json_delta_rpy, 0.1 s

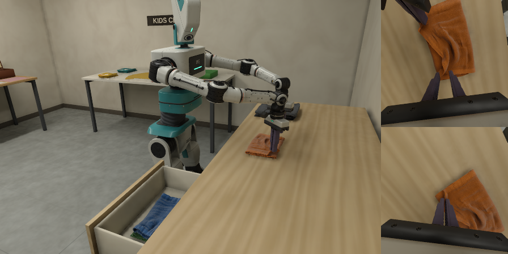R 590 -88 841, -1 0 -100, -72 69 1, 5. L 583 96 871, 0 0 -100, -98 19 0, 30. Base. Camera 740 -1341 1436, -41 84 -36, 91 42 -3

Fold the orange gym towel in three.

{"left": {"position": {"x": -0.3, "y": -0.7, "z": -5.0}, "rotation": {"roll": 0.0, "pitch": 0.2, "yaw": -0.3}}}
